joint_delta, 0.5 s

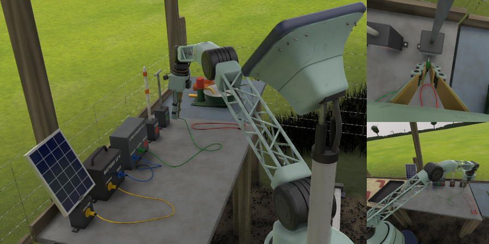R joints 51 63 44 9 67 -55, 753 -829 891, 18 0 -98, 1 -100 0, 12. Torso joints 26. Base. Camera -27 1077 1858, 32 -84 -44, -94 -33 -7

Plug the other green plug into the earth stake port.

R500500502502496498488 B500500500
